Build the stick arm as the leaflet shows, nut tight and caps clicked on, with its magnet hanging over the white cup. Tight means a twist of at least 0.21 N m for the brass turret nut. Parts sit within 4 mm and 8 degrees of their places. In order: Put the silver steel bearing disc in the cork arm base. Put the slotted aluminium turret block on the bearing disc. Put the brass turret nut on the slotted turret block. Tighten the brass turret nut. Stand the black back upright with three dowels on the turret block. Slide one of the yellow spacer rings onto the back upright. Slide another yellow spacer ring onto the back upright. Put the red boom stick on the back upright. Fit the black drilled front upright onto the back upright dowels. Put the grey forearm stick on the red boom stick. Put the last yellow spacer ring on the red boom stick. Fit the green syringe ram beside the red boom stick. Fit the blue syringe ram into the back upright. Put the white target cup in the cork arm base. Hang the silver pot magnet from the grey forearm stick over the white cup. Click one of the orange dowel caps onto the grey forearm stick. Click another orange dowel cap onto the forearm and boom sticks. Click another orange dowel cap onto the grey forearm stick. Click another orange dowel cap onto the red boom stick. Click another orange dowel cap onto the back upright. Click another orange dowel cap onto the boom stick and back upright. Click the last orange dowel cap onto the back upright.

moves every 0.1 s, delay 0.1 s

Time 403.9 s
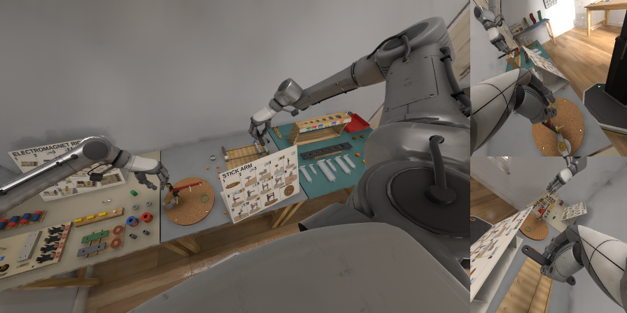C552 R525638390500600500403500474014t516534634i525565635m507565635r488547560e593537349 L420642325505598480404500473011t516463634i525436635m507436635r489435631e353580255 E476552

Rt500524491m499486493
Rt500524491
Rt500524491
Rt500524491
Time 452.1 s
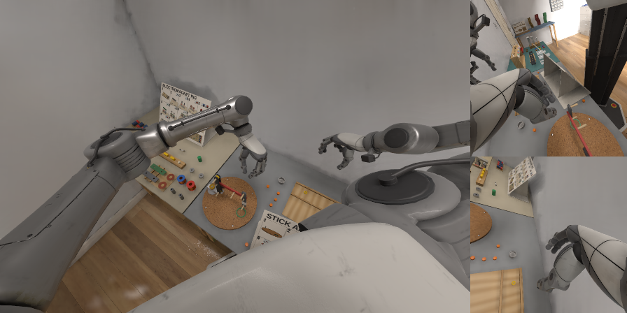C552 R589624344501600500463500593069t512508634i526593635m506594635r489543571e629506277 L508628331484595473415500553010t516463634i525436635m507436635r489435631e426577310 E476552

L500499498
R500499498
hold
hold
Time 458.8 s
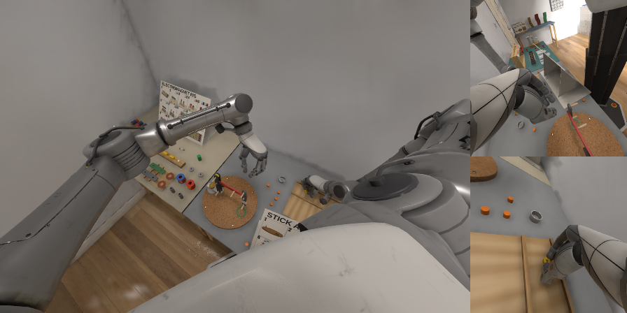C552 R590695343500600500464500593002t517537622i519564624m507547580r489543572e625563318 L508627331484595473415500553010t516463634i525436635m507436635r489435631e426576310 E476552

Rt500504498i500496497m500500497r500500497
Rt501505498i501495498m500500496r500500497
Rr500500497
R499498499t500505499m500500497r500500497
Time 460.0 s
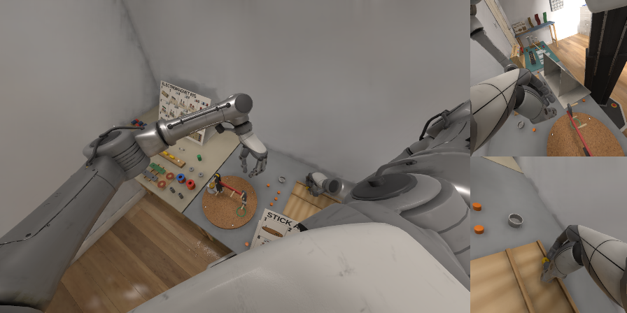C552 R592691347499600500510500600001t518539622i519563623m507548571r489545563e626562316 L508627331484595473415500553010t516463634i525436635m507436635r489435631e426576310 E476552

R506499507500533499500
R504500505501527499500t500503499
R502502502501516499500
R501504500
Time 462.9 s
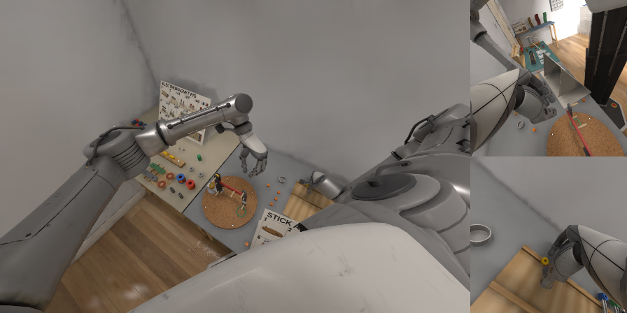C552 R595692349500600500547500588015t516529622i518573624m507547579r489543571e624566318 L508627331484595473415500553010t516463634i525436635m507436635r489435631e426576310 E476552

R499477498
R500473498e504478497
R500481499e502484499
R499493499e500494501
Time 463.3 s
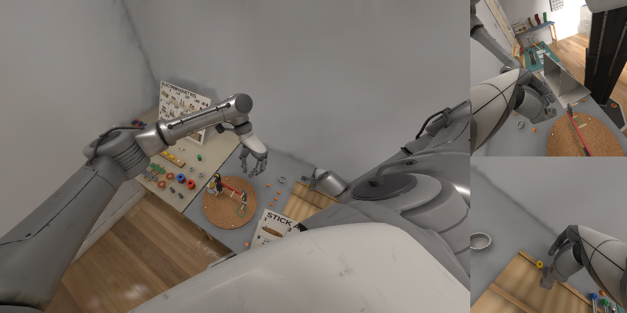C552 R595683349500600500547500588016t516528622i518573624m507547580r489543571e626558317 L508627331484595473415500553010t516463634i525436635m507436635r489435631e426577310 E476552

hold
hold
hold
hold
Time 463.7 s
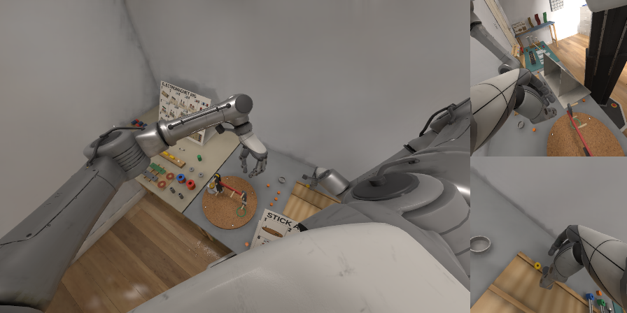C552 R595683349500600500547500588016t516528622i518573624m507547580r489543571e626558317 L508627331484595473415500553010t516463634i525436635m507436635r489435631e426577310 E476552

hold
Rt499497504i500505505m500500505
Rt497487510i501517511m499502522
Rt494473512i503529512m498524545
Rt494468507i504528506m499557548
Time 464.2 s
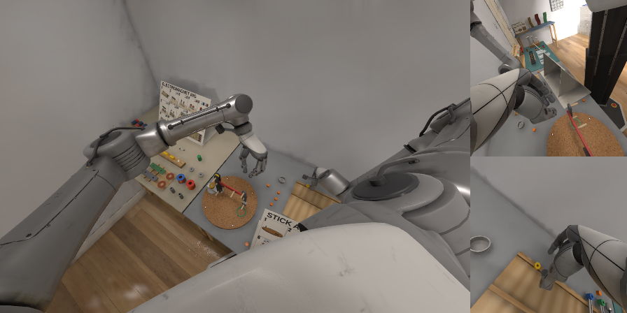C552 R595683349500600500547500588039t513516632i518591635m506550604r489543571e626558317 L508627331484595473415500553010t516463634i525436635m507436635r489435631e426577310 E476552

Rt496474501i506520500m501561531
Ri506510498m502538510
Ri504505499m501517500
hold
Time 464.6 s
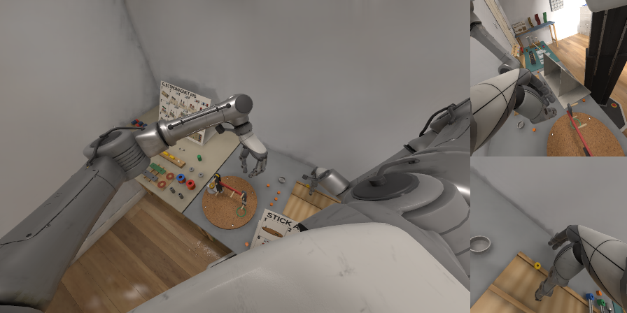C552 R595683349500600500547500588102t509491633i525611635m507607636r489543571e626558317 L508627331484595473415500553010t516463634i525436635m507436635r489435631e426577310 E476552

R499498499500501500500t500502501i500496501m500498500
R497493501500505500500t501506501i500492501m500492500
R496490502500509500500t501509500i500489500m500488500
R496500501t502509500i500489500m500489500
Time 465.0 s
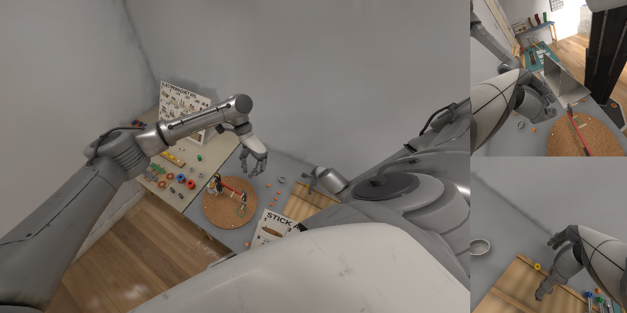C552 R594681349500600500551500586096t509493634i525606636m506605635r489543571e626558317 L508627331484595473415500553010t516463634i525436635m507436635r489435631e426577310 E476552

R498512499500502499500t501506499i500490500m500489500
R500511498t501505499i500490500m500489500
R500503499500500500500t501507500i500489500m500489500
Rt502509500i500489500m500489500
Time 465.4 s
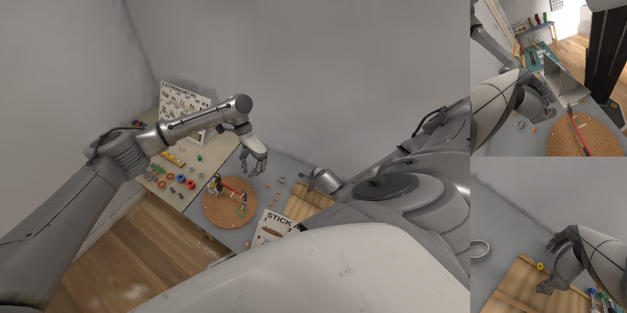C552 R593685350500600500555500584070t511504634i525591636m506589635r489543571e625561318 L508627331484595473415500553010t516463634i525436635m507436635r489435631e426577310 E476552

Rt502511500i500489500m500489500
Rt502511500i500489500m500489500
Rt502511500i500489500m500489500
Rt502511500i500494500m500495500
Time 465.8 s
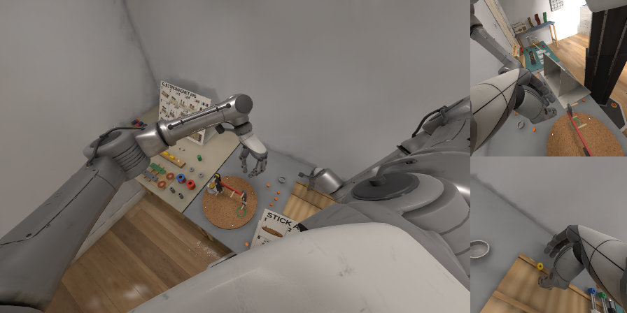C552 R593684350500600500555500584046t513516634i525579636m506577635r489543571e625561318 L508627331484595473415500553010t516463634i525436635m507436635r489435631e426577310 E476552

Rt502510501i500494500m500496500
Rt502510501
Rt500501499i500496499m500496499r500500499
Rt500501500i500499500m500499500r501500500
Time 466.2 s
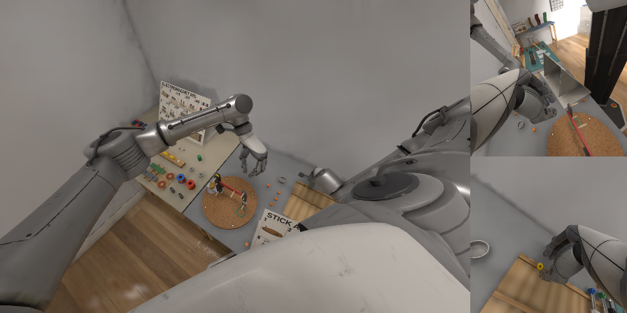C552 R593685350500600500555500584027t515528635i525571636m506572635r489543571e625561318 L508627331484595473415500553010t516463634i525436635m507436635r489435631e426577310 E476552

R499502499t500502500r500500501
R499509498t501506500i500499500m500499500r499500500
R499513498t500501500i500501500m500501500r499500500
R500512498t500501500
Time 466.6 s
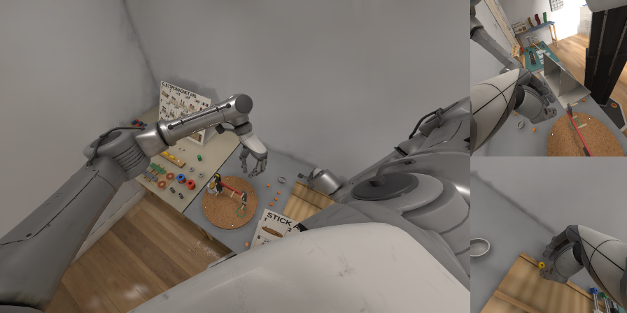C552 R593687350500600500555500584023t515531634i525570635m506570635r489543571e624562319 L508627331484595473415500553010t516463634i525436635m507436635r489435631e426577310 E476552

R500510499t500499500i500501500
R499508499
R499506499
hold
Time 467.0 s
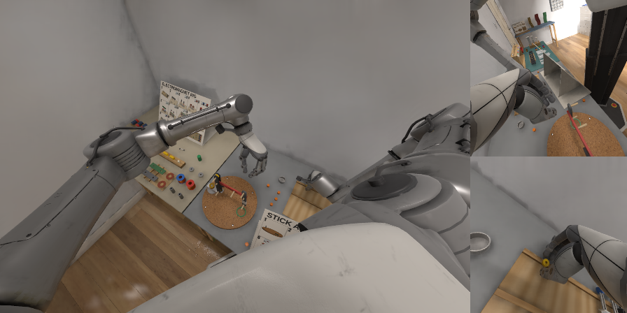C552 R593692350500600500555500584025t515530634i525571635m506571635r489543571e623567319 L508627331484595473415500553010t516463634i525436635m507436635r489435631e426577310 E476552

hold
Rt500501500i500499500m500499500
Rt501505500i500495500m500495500
hold
Rt501504500i500495500m500495500
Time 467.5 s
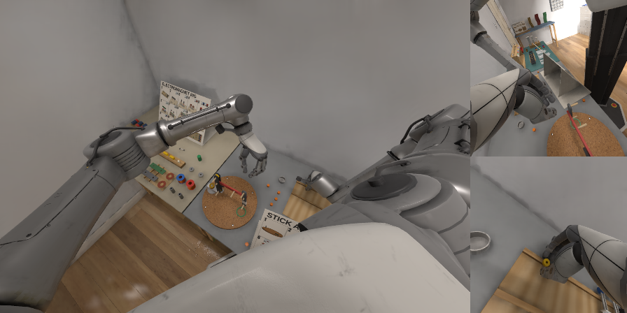C552 R593692350500600500555500584018t516534634i525567635m506568635r489543571e623567319 L508627331484595473415500553010t516463634i525436635m507436635r489435631e426577310 E476552

Rt501504500i500495500m500495500
Ri500495500m500495500
Rt501504500i500495500m500495500
Rt500499500i500500499m500495500
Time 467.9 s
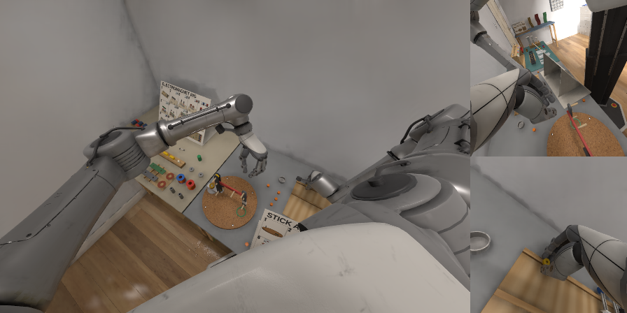C552 R593692350500600500555500584011t516536634i526564636m506563635r489543571e623567319 L508627331484595473415500553010t516463634i525436635m507436635r489435631e426577310 E476552

Rt500501500i500498500m500499500
Rt501506498i499496499m500498499r500500499
Rt501512496i499493498m500497497r501500497
Rt501511497i499494498
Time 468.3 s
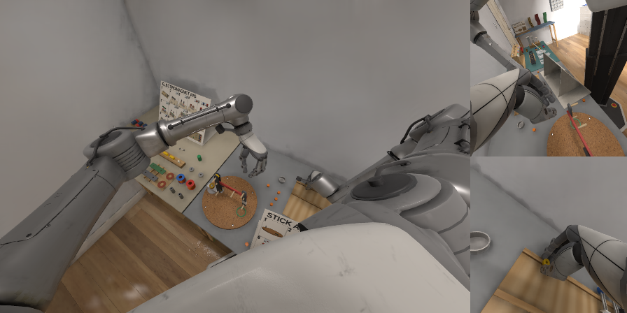C552 R593692350500600500555500584009t516536634i526562636m506561636r489543571e623567319 L508627331484595473415500553010t516463634i525436635m507436635r489435631e426577310 E476552

Rt501510497m500496498r500500497
Rt501509498i499494498r500500497
R499495499t501509498r500500497
R499491499t501510497r500500497
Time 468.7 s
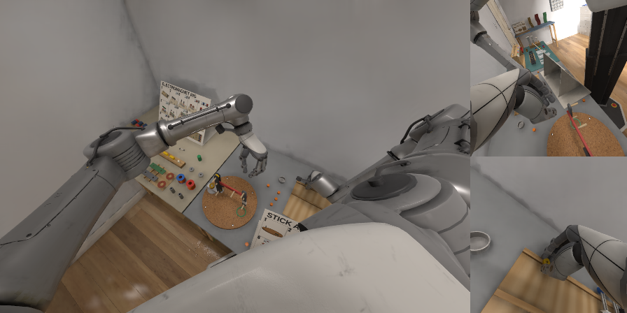C552 R593692350500600500555500584008t516538634i526562636m507561635r489544567e623567319 L508627331484595473415500553010t516463634i525436635m507436635r489435631e426577310 E476552

R500483499t501510497r500501497e502485501
R500478498t501510497m500495498r500501497
R499483498t501511497i498493498r500501497
R499493499t501511497
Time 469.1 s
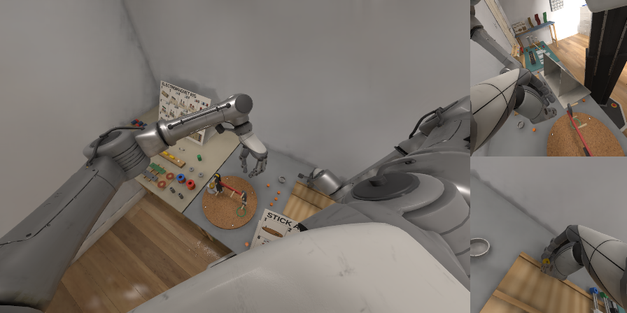C552 R593685349500600500555500584007t516538634i526562636m507561635r489544563e624562319 L508627331484595473415500553010t516463634i525436635m507436635r489435631e426576310 E476552

Rt501512496i498492497r500501498
Rt501512496
Rt501512496r500502499
Rt501512496
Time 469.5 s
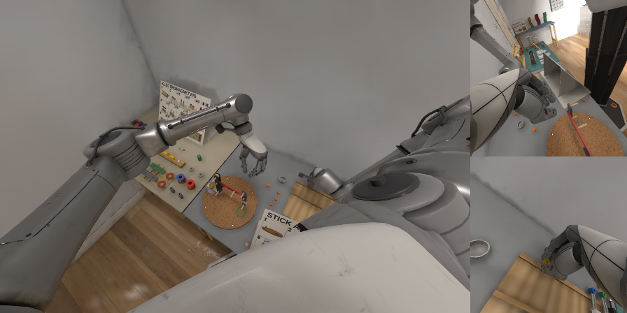C552 R593685350500600500555500584007t516538634i526561635m507561635r489546561e624561318 L508627331484595473415500553010t516463634i525436635m507436635r489435631e426576310 E476552

R499497499t501512496
R500486499t501512496
R500472499t501512496
R502460499t501512496
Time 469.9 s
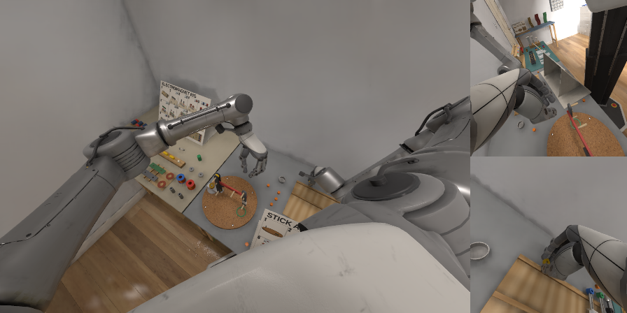C552 R593681350500600500555500584007t516538634i526561635m507561635r489547560e625559318 L508627331484595473415500553010t516463634i525436635m507436635r489435631e426576310 E476552

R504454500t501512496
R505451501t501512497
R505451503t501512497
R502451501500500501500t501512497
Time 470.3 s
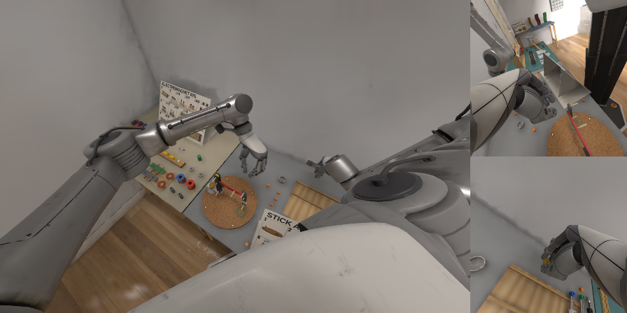C552 R595661351500600500555500584007t516538634i526561635m507561635r489547560e629543311 L508627331484595473415500553010t516463634i525436635m507436635r489435631e426576310 E476552

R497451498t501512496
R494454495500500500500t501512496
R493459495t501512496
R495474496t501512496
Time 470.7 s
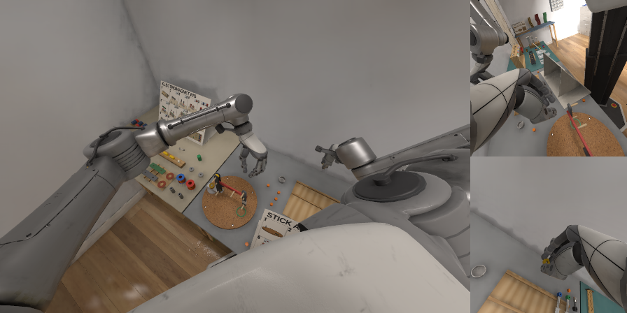C552 R594639350500600500555500584007t516538634i526561635m507561635r489547560e631524298 L508627331484595473415500553010t516463634i525436635m507436635r489435631e426576310 E476552

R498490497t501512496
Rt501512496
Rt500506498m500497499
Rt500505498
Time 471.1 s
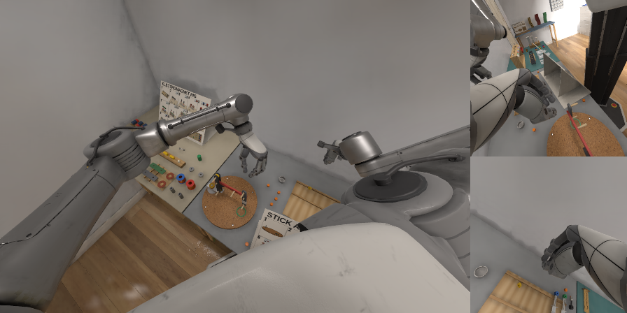C552 R593637350500600500555500584000t518546632i525557634m507557633r489547560e631522297 L508627331484595473415500553010t516463634i525436635m507436635r489435631e426576310 E476552

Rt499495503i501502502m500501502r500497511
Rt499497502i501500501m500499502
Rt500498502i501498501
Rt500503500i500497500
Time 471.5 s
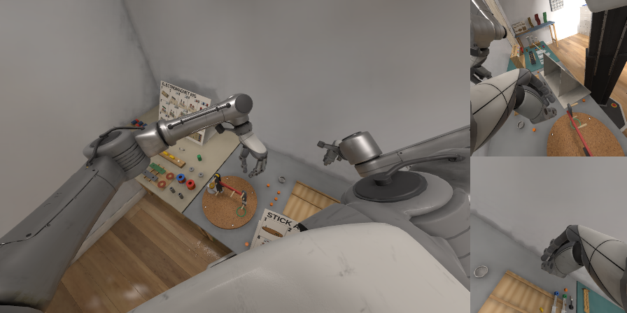C552 R593637349500600500555500584000t517543634i526557635m507556635r489544570e631522297 L508627331484595473415500553010t516463634i525436635m507436635r489435631e426576310 E476552

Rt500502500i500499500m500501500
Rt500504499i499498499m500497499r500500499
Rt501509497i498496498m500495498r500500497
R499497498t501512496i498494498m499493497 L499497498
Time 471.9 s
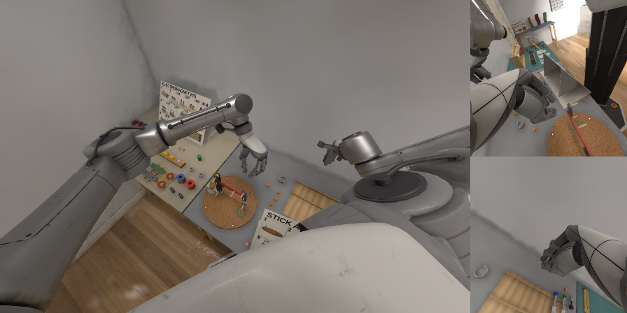C552 R593637349500600500555500584000t518544634i526556635m507555635r489544571e631522297 L508627331484595473415500553010t516463634i525436635m507436635r489435631e426576310 E476552

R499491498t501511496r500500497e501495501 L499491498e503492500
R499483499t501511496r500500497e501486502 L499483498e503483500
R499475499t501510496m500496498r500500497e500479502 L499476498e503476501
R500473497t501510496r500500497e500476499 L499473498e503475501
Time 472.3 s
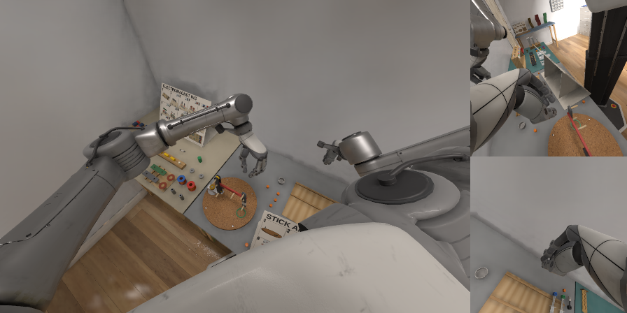C552 R593637349500600500555500584000t518546634i525556635m506552634r489544566e631522296 L508627331484595473415500553010t516463634i525436635m507436635r489435631e426576310 E476552

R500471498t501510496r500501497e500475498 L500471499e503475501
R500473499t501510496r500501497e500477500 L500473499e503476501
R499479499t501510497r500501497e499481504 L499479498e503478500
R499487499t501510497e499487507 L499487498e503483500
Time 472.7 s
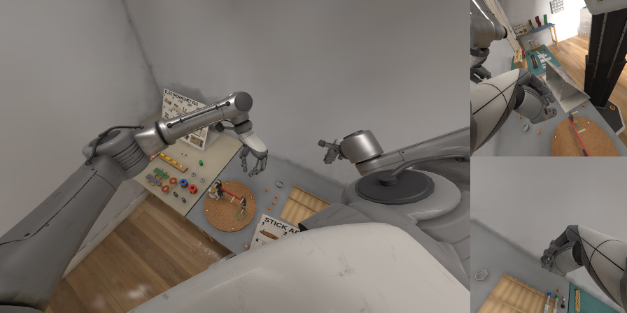C552 R593636350500600500555500584000t518546633i525556635m506552634r489545562e631522296 L508626331484595473415500553010t516463634i525436635m507436635r489435631e426576310 E476552

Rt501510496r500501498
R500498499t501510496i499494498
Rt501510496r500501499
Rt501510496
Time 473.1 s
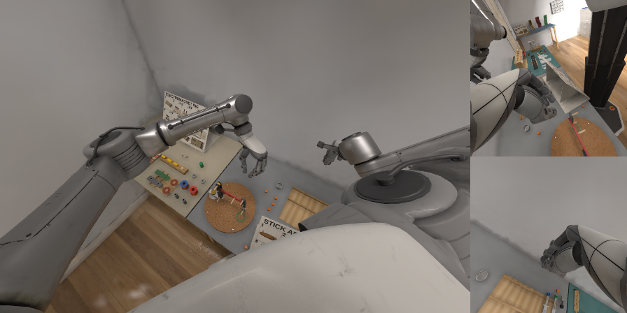C552 R593637350500600500555500584000t518546633i526556635m507552634r489546561e631522297 L508627331484595473415500553010t516463634i525436635m507436635r489435631e426576310 E476552

Rt501510496
Rt501510496 B500500499
Rt501510496 B500502492
Rt501510496 B501505482
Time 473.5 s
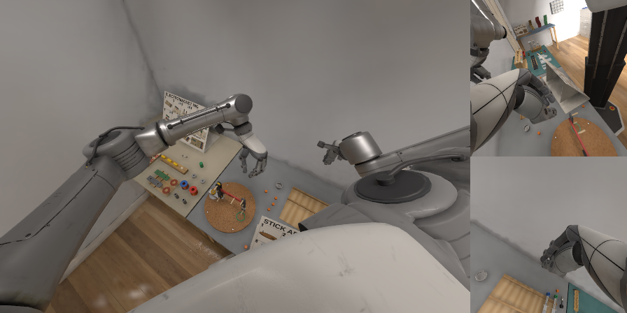C552 R593637349500600500555500584000t518546633i526555635m507552634r489546560e631522296 L508627331484595473415500553010t516463634i525436635m507436635r489435631e426576310 E476552

Rt501510497 B502509471
Rt501510497 B503512461
Rt501510496 B504514451
Rt501511496 B504516442
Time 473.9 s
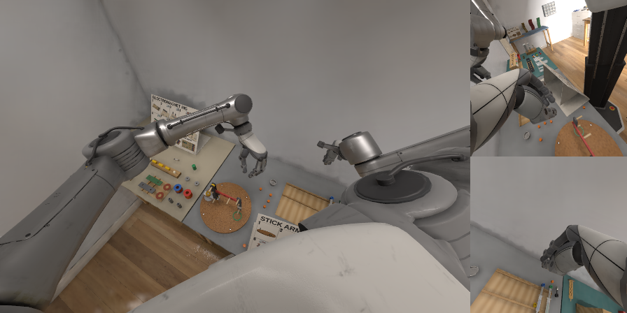C552 R593637349500600500555500584000t518546634i526555635m507552634r489546560e630522299 L508627331484595473415500553010t516463634i525436635m507436635r489435631e425576308 E476552

Rt501511496 B504519434
Rt501510496 B505521429
Rt501510496 B506522425
Rt501510496 B506522422
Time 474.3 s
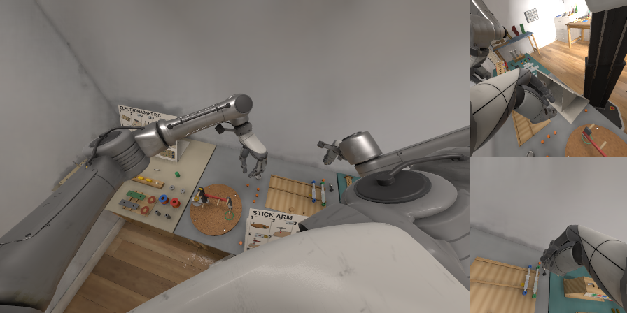C552 R593637349500600500555500584000t518547634i526555636m507552634r489546560e629522300 L508627331484595473415500553010t516463634i525436635m507436635r489435631e424576308 E476552

Rt501510496 B506522420
Rt501510496 B506523420
Rt501510496 B506523421
Rt501510496 B506521425
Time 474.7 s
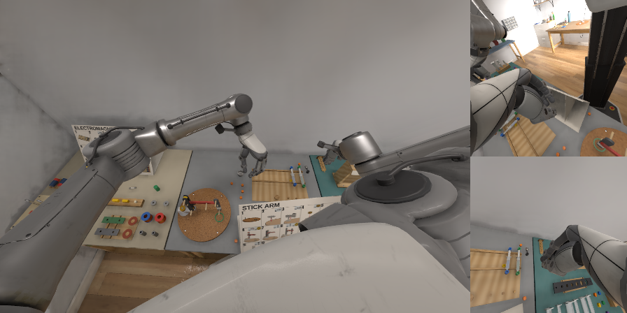C552 R593637349500600500555500584000t518546633i526555635m507552634r489546560e630522301 L508627331484595473415500553010t516463634i525436635m507436635r489435631e425576308 E476552

Rt501510496 B505520430
Rt501510496 B505518437
Rt501510496 B504516443
Rt501510497 B503513453
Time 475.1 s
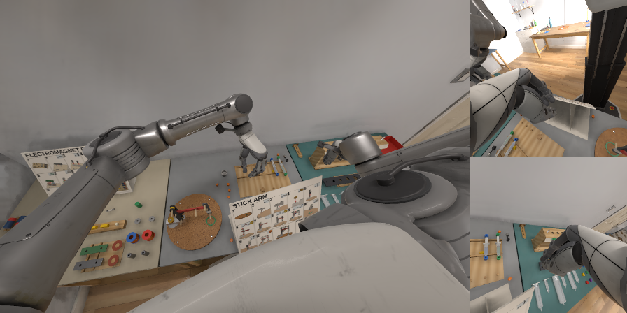C552 R593637350500600500555500584000t518546633i526555635m507552634r489546560e630522300 L508627331484595473415500553010t516463634i525436635m507436635r489435631e425576309 E476552

Rt501510497 B502511462
Rt501511496 B502508473
Rt501511496 B501505483
Rt501511496 L499499499
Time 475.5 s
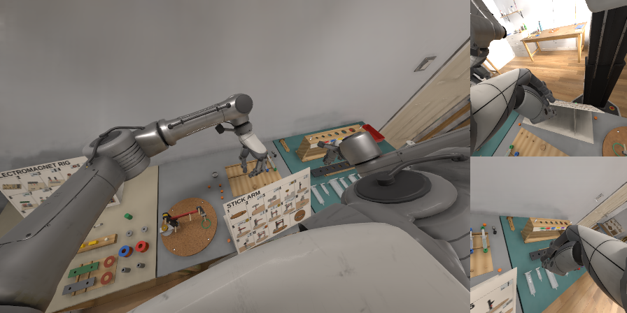C552 R593637350500600500555500584000t518547634i526555636m507552634r489546560e631522297 L508627331484595473415500553010t516463634i525436635m507436635r489435631e426576310 E476552

Rt501510496
Rt501510496
Rt501510496
Rt501510496
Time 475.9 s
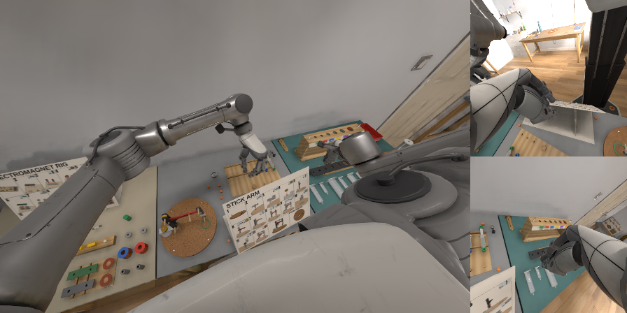C552 R593637350500600500555500584000t518547634i526555636m507552634r489546560e631522296 L508627331484595473415500553010t516463634i525436635m507436635r489435631e426576310 E476552

Rt501510496
Rt501510496
Rt501510496
Rt501510496
Rt501510496
R500499499501498499500t501510496 L495501498500498500500
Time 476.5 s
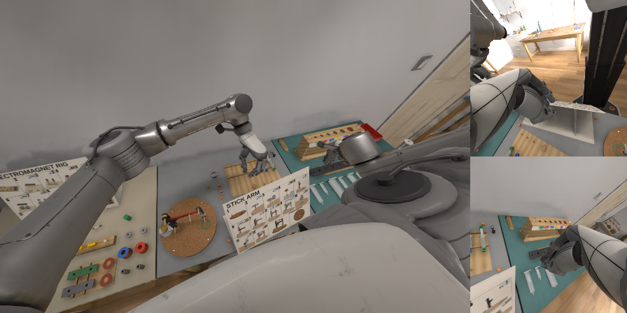C552 R593637349500600500555500584000t518547633i526555636m507552634r489546560e631522296 L508627331484595473415500553010t516463634i525436635m507436635r489435631e426576310 E476552

R503499501504493495500t501510496 L482508499500493500500
R507500504507488492500t501510496 L468516500500489499500
R512500507510486491500t501510497 L457523500500487499500
R515500509511485492500t501510497 L453527499500485499500
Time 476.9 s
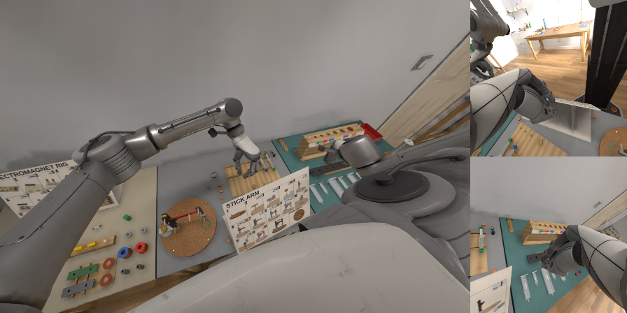C552 R595637351506600505546492588000t518546633i526555636m507552634r489546560e630523297 L501631331486595472411501545010t516463634i525436635m507436635r489435631e417579307 E476552

R519501510511485494500t501510496 L455531498501484500500
R519501509511486495500t501511496 L457533497501483501500e459516475
R512501505512486494500t501510496 L459534496501483502500
R503500499512486493500t501510496 L459536495501483501500
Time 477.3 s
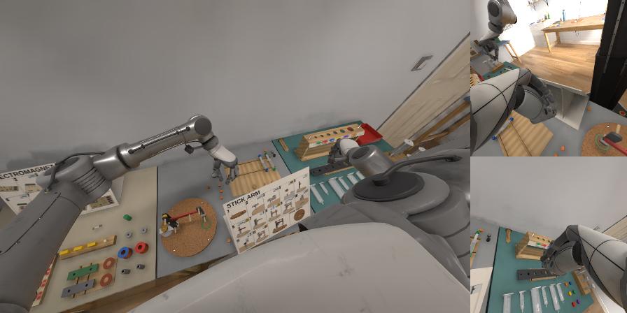C552 R603638357513596523524474593000t518547633i526555636m507552634r489546560e632523296 L483644332493595470403500523010t516463634i525436635m507436635r489435631e398588297 E476552

R492498493511486493500t501510496 L459537494500483500500
R484497487511486492500t501510496 L458537493500483500500
R477497483511487491500t501510496 L459537492500483500500
R472497480511488490500t501510496 L462536489500484500500
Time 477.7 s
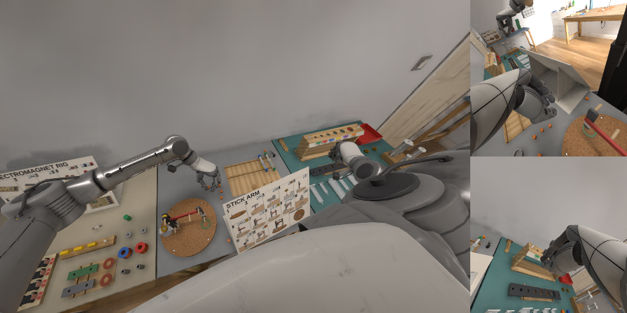C552 R600637355517588545497455589000t518547633i526555636m507552634r489546560e632529300 L463662329501595469400499494010t516463634i525436635m507436635r489435631e380598279 E476552

R469497477510488489500t501510496 L468532482500485499500
R466497475510488489500t501510496 L478525475500487499500e478511465
R463496473511488489500t501510496 L491514473501492500500
R461496471511488489500t501510496e495544518 L500504477501497500500
